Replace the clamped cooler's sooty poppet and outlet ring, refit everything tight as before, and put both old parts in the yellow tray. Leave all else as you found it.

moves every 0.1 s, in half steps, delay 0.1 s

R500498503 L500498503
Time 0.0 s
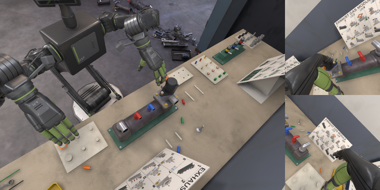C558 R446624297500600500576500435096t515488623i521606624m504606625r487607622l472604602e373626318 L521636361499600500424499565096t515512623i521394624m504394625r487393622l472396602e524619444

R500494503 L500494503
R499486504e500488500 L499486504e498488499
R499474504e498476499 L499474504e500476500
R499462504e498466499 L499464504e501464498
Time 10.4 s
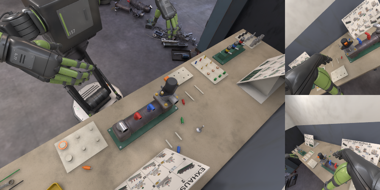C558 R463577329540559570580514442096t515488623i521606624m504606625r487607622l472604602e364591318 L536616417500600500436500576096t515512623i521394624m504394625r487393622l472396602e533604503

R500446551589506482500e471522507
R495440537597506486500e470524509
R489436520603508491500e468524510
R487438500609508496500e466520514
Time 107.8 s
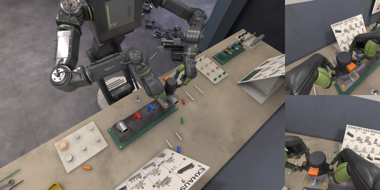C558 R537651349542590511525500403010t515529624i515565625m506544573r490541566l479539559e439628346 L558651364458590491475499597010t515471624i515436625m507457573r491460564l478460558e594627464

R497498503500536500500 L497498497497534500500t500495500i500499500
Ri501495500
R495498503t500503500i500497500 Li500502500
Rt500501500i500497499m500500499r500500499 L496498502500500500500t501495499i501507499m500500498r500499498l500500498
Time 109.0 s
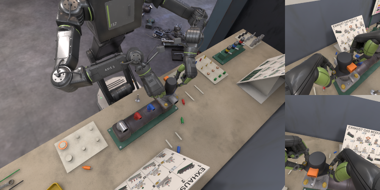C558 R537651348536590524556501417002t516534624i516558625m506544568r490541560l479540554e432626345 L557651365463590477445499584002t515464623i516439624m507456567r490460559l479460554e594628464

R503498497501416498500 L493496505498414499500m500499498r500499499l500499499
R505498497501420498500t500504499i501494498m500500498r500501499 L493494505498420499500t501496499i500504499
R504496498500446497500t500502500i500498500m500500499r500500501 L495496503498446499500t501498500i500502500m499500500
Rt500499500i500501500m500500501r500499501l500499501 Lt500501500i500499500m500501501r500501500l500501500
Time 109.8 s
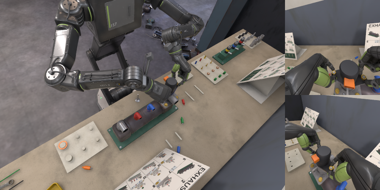C558 R537651348518590540591500459008t515530624i515562626m507544567r490540559l478540554e432623345 L557651365482590460409500541004t514466624i516437625m507457566r490460558l478460553e588631452

Rt500499500m500499504l500500503 Li500502500
R499498502500502500500 L499498502500502500500
R497500503500528500500m500499504r500500502l500500503 L502498501501526498500
R493500505499560502500 L504500498503560500500
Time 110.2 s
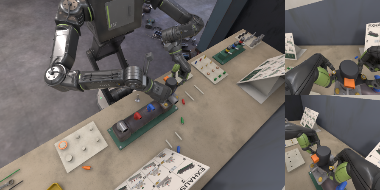C558 R537651348519590539590500456010t515529624i516565626m507543571r490540561l478540556e432623345 L557651364480590461410500544004t515466624i516438625m507457566r490460558l478461553e588631453

R492498509499578502500m500500502r500500502 L506500499502578501500
R495496509500584500500m500501502r500500502l501500502 L506500499500586500500
R498498509500586500500 L505500497500588500500
R498498506500584500500r500500502 L502498494499584502500e511470506
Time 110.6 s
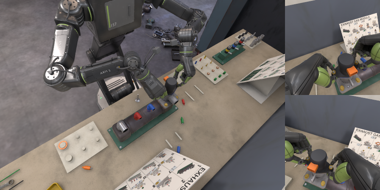C558 R537651349539590519544500410011t515529624i515565626m507544574r490540564l479540559e434625345 L558651364461590483457499590004t515466624i516438625m507457566r490460558l478461553e594628464

R497498507500576500500t500504500i500495500r500500502 L499498494499572502500t500502500i499498500m499500508r500500508l501500507
R496498505500544500500 L498498496499542502500t500497499i500502499r500500507l501500506
R497500503499514502500t499504500i500494500 Lt501494499i501505499m500499503r500499502l500499502
Rt500502500i500498500 Lm500500497r500500497l500500497
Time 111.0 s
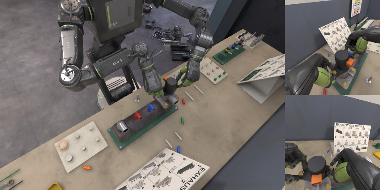C558 R537651349544590504510500401005t515532624i515561626m507544574r490540566l479540559e443626346 L558651364456590496490500599004t515467624i515438624m506457573r490460565l479461558e594625463

Rt500504499i501495498m500500499r500500499l500500499 Lm500500497r500500497l500500498
Rt500506498i501492497m500500497r500500497l500500497 Lt501495499m500500497r500500497l500499498
R499498502502492501500 L497500503500494500500t501495499i500504499m500500497r500500497l501499498
R498498499502464501500m500500497r500500497 L496500505501464498500t501494498m500500497r500499497e500510510
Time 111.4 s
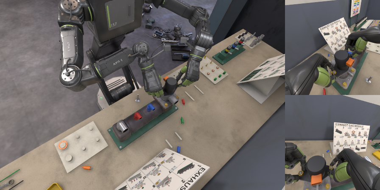C558 R537651349543590504511500401002t515534624i516559625m507544572r490540564l479540558e444626346 L558651364456590496489500599002t514466624i516440624m506457569r490460561l479460555e594625463

R500500497501434498500t501505499m500500497r500500497l501500498 L495500509501434498500m500500497l500499498
R499500494501418498500m500500497l501501498 L492498509500418500500
R501498496501414498500m500500497r500500497l500501498 L492498507498414499500t502495499i501505499m500499498r499499499
R503498497501416498500e477478494 L493498505498414499500
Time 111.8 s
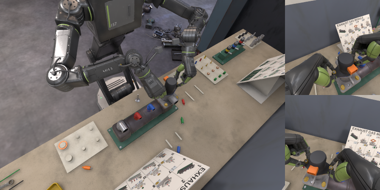C558 R537651348535590525557501418002t516534624i516559625m507544569r491540561l479540555e433625345 L557651365464590476444499583002t514464623i516439625m506456565r490459558l478459553e594626465

R505498497501420498500m500500497r499501498l500500498 L493496505497418500500
R504496498500434497500t500503499i501496499m500500499r500500499l500500499 L493494505497434500500t501497499i500503499
R502496501500464497500t500501500i500499500m500500501r500500501l500500501 L496496502498464499500t500499500i500501500
Rt500499500i500502500 Lt500502500i500498500
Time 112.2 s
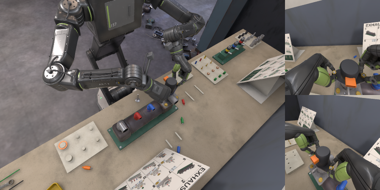C558 R537651348519590540590500457003t516533624i516559625m507544566r490541559l479541553e431622344 L557651365481590460410500543003t514465624i516439625m506456564r490458558l478458553e589630454

Rt500497500i499504500 Lt501503500i500497500
hold
R499498502 Lt500502500m500501501r500500501
Rt500498500i500502500m500500502r500500502l500500501 Lt500502500m500500502r500500503l501502503
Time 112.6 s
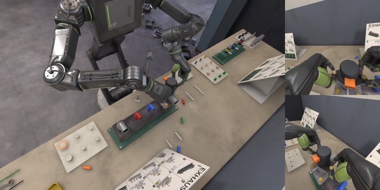C558 R537651348518590540591500459008t515531624i515563625m507544568r490540560l478541555e432622344 L557651365482590460409500542007t514468624i516436625m506456564r490458558l478458553e588630453

Rl500500502 Lt500503500m500503505r500500504l500501503
R499498502500512500500m499500502r500500502 L499498502500512500500i499499500m500500507r500500504l500500503
R496500505499542502500i500501500m499500502r500500502l500500502e491522505 L503498500502542501500r500499503l500500503
R494500508499570502500m500500502r500500502 L506500499502570501500m500499504r500500502l500500502
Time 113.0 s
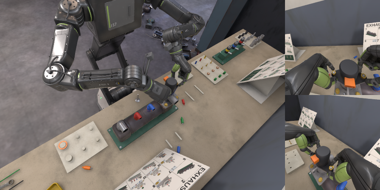C558 R537651348521590539587500452010t515530624i515564625m506544570r490540562l478541557e431622344 L557651364479590462413500549009t514471624i515435625m507457570r490459562l478459556e589630453

R494498508499584502500t500499500m500500502r500500502 L506500499500582500500r500500502e527478558
R497496507500586500500m500500502r500500502l500500501e533518506 L506498499500586500500t501500501m500500502l500500501
R497498507500584500500r500500502l501499502e556522510 L505496497500586500500r500501501
R497498507500582500500t500501500m500499502e575516512 L503498493499582502500r500501502l501501502
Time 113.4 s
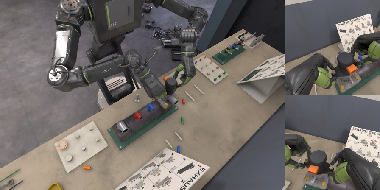C558 R537651349541590517537501407011t515529624i515565625m506544573r490540565l478540558e436628346 L557651365460590486464499593010t515471624i515435625m507457574r490459565l478460558e595625465

R498498506497562500500t500504500i500496500e562508509 L502496494499560502500t500495500
R497498503499528502500 Lt500494500i500499500
Rt500504500i500496500 L494498501498506499500t500497499i500502500
R496498502500500500500t499503500i500496500 Lt501495498i501507499m500500498r500500498l500500498
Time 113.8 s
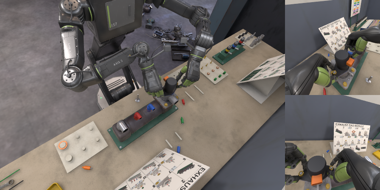C558 R537651349544590504509500400005t515532624i516561625m506543574r490540566l479540559e444629347 L558651364456590496490499600006t515467625i515434625m507457574r490459566l479461560e594624463

Rt500503499i501496499m500500499r500500499 L496498502t501494498i501508498m500500497r500500497
Rt500506498i501493498m500500497r500500497l500500497 Lm500500497r500500497l501500497
Lm500500497r500500497
Rm500500497r500500497 Lm500500497r500500497l501499498
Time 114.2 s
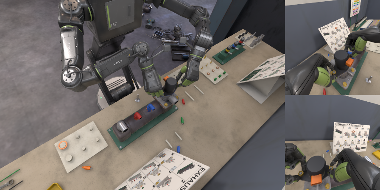C558 R537651349544590504510500400002t515534624i516559625m506543572r491540564l479540558e444629347 L558651364457590496490500600003t515465624i516439624m507457571r490460563l479461557e594624463

R497498500500478500500m500500497r500500497l500500498 L497498503500480500500m500500497r500500497l500500498
R500498497502446501500i501494498m500500497l500500498 L498498506500446500500m500500497r500500497l500500498
R501500496502424501500t501505499m500500497r499500497l500501498 L495498509500424500500m500500497l500500498
R501500496501416498500 L494498508500416500500
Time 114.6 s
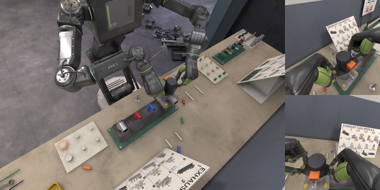C558 R537651348539590519543501410002t515535624i516559625m507544568r490540560l479540555e435627346 L558651364461590482458500591002t515465624i516439624m507456567r490460560l479460554e595624465

R503498497501414498500m500500497r500501498l500501498e461474491 L493498505500414500500m500499498r500499498l500499498
R504498498501416498500 L493496505497416500500i501505499
R505498497500422497500 L493496505497420500500l500499499
R503496500500450497500m500501498r500501499l500500499 L496496505500448500500r500499499
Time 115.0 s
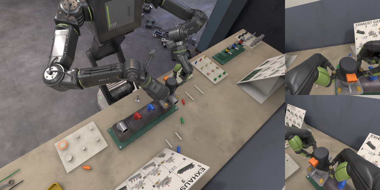C558 R537651348523590537584501445002t516535624i516559625m507544566r490541559l478541553e431624345 L557651365476590463416500555003t515465624i516439624m507455565r490459558l479459552e592626459

hold
hold
L500496503500500500500
L499496502t502497499i500502499
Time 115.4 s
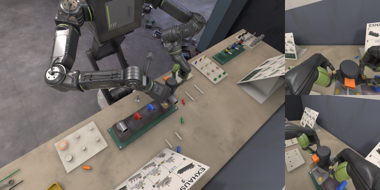C558 R537651348518590540591500458003t516534624i516559625m507545564r490542558l478541552e432624345 L557651365482590460409500542003t515465624i516439625m507455565r490458557l478459552e589628453

R500498503 Li500502500m500500501r500500501l500500501
Rt500503499i500497499 Lt501499500i500501500
Rt500501500i500499500 Lt500499500i500501500m500500499r500500499l500500499
Rt500498500i500502500 Lt500502500i500499500m500500499r500500499l500500499
R500498503500498500500t500496500i500504500 Li500498500
Rt500497500i500503500e501494498 L499500502
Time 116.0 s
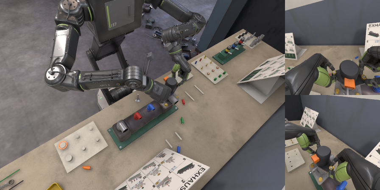C558 R537651348518590540591500459006t515532624i516561625m507545564r490542558l478541552e433624345 L557651365482590460409500541006t514467624i516437625m507455564r490458557l478459552e589628452

R499498502m500500501r500500501l500500501 Lt500503500m500500501r500500501l500500501
Rt500499500i499501500m500501503r500500502l501498503 Lm500500502r500501502
Rt500499500i499502500m500499507 Lt500503500m500503505r500501506l501503503
R497498503500516500500m500499505r500497504l501498503e496508502 L500498503500514500500m499501507l501502504
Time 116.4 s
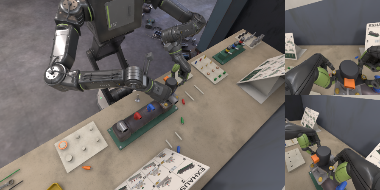C558 R537651348518590540591500459009t515530624i515564625m507545567r490542560l479539555e432623344 L557651365482590460409500541009t514470624i516436625m507456567r490459560l478460553e589628452

R493500505499548502500t500499500m499501504r500497504l500500502 L503498500500546500500l500501503
R492500507499572502500m499500502l500500502 L506500499502572501500i500499500m499499504r500500502l500500502
R495498509500582500500m500500502r500500502l500500502 L506500499502584501500i499499500m500500502r500500502l500500502
R498498509500586500500m500500502 L507498498500588500500m500500502e519478541
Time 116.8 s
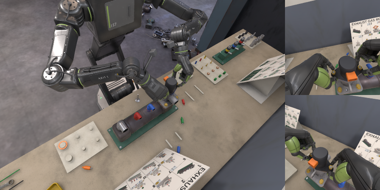C558 R537651348533590528563501422010t515529624i515565625m506544572r491539564l479539557e431624345 L557652365465590474438499578010t514471624i516435625m506457573r490459564l478461557e594626463

R498498506500584500500m500500502r500501501l500500502 L507496495498584499500r500500502l501500502
R498496506500580500500m500499502r499501502 L503496493499578502500
R498498506500558500500t500504500i501496500 L499496494499556502500t500497500i500504500e499490486
R498498506499526502500m500500501 L498496499497526500500i501500500l500500501
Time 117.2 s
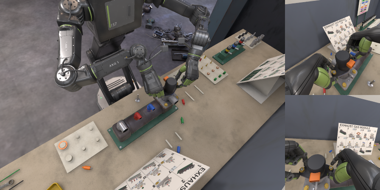C558 R537651349544590506513500401009t515530624i515564625m506543574r490540566l478539559e443626346 L558651364456590495487499599009t514470624i515435625m506457574r490459566l479461559e595622463

Ri500496500 Li500499500
R496498502t500503500i500496500 L495498503t501497501
R497498500500500500500t500503499i500497499m500500499r500500499
Rt500506498i501494498m500500497r500500497l501501498 Lt500499500
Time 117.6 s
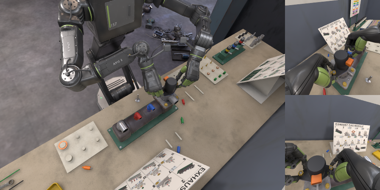C558 R537651349544590504509500400003t515534624i516559625m506544574r490540566l478539559e444626346 L558651364456590496490500600007t515467625i515434625m506457574r490459566l479461560e595622463

Rt500506498i501494498 Lt501496499i501506499m500500499r500500499l500500499
Rm500500497r500500497l501500497 Lt500494498i501509498m500500497r500500497l500500497
Rm500500497r500500497l500500498 Ll501500497
Rm500500497l500500498 Lt500494498m500500497r500500497
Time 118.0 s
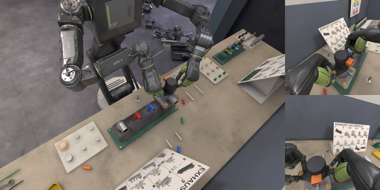C558 R537651349544590504509500400002t515535624i516559625m506544570r490540562l479539556e444626346 L558651364456590496490500600003t515466624i516439624m506457571r491460564l479461557e595622463

Rm500500497r500500497l500500498 Lm500500497r499500497l501499497
Rm500500497r500501497l501501498 Lm500500497
R499500502500478500500 L497498503500478500500m500500497r500500497l500500498e499508504
R501500498500446500500m500500497l500501498 L498498506501446498500m500500497r500499497l500500498
R501500496502424501500 L495498509500426500500
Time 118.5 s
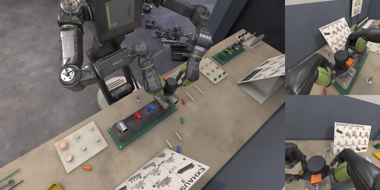C558 R537651349542590509521500402002t515535623i516559625m507544567r490541559l479540554e438626346 L558651364457590491478500598003t515465624i516439624m506457567r490460560l479460554e595623465

R501500496503416500500t501505499r500501499l500501499 L494498508500416500500t502495498m500499498l500499499
R503500497501414498500e461482494 L493498505500414500500t502496499r500499499l500499499
R504500498500418497500 L493496505497418500500i501505499m500499499
R504498498500424497500t501504499i501495499r500501499 L493494505497422500500i500504499
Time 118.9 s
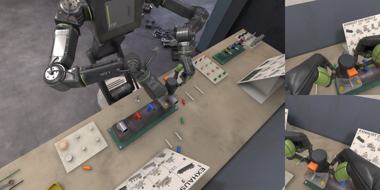C558 R537651348528590533575501433002t515535624i516559625m507544565r490542558l479541552e430622344 L557651365471590468426500567002t515464623i516439624m506456565r490458558l479459553e593626459

R503498500500448497500t500502500i500498500r500501500 L496494505500448500500t500499500i500501500
R502498501t500499500i500501500r500499500 L497496503500480500500t500500499i500499500r500501500
R501498506500496500500t499498500i499503500r500499500 Lt500501500i500498500
Ri500504500
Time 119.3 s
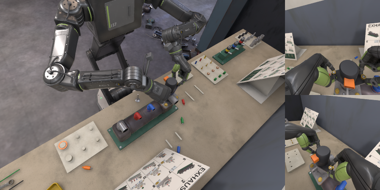C558 R537651348518590540591500459003t516534624i516559625m507544565r490542558l479541552e432622344 L557651365482590460409500542003t514465624i516439625m506455565r490458558l479459552e590627453

R500498503t500498500
Rt500498500m500500502r500500502l500499502 Li500501500
Rt500498500r500500504l500498504
R499498502500502500500t500498500i499501500m500499507r500499503l500500503
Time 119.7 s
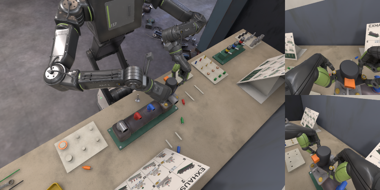C558 R537651348518590540591500459008t515531624i516563625m507544565r490541558l478541553e432622344 L557651365482590460409500542004t514466624i516437625m506455565r490459558l479459552e590627453

R496498505499526502500r500500502l500500503 L502500501501526498500i500501500
R493500505499556502500m500501504r500500502l500500502 L504500498503558500500
R494498508499574502500t500499500m500500502r500500502 L506500499502576501500e528482561
R495498509500584500500m500500502r500500502l500500502e517514504 L506500499500584500500
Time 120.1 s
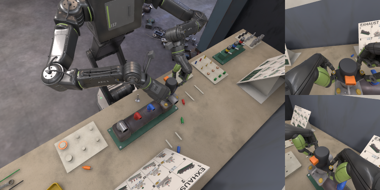C558 R537651348528590533576501435010t515530624i515564625m507544572r490541562l478540557e430622344 L557651364471590468424499565004t515466624i516438625m506455565r490459558l479459552e593625461

R497498507500586500500r500500502 L505498497500586500500
R498498506500582500500m499500502r500500502l501500501 L504498495499582502500e508478509
R498498506500576500500t500504500i500495500r500500502l501499501 L502498494499574502500t500501500i499500500m500501510r500501508l500502507
R496498505499550502500 L500498497499548502500t501497499i501504499m500501508r500501507l500501506
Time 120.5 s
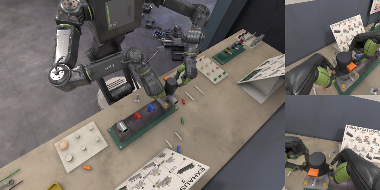C558 R537651349542590514532500405010t515529624i515564625m507543573r490541565l478540559e437625345 L558651364459590488469499595005t515466624i516437625m506455565r490459558l479459552e596621465

R496498505499520502500t500504500i501495500 Lt501495499i501506499m500500503r500499502l500500502
Rt500504500 L496498502m500500497r500500497l501499498
Rt500502500i500496499m500501499 Lr500500497
Rt501505498i501492497m500500497r500500497l500500497 Lt501494499m500500497r500500497l501499498
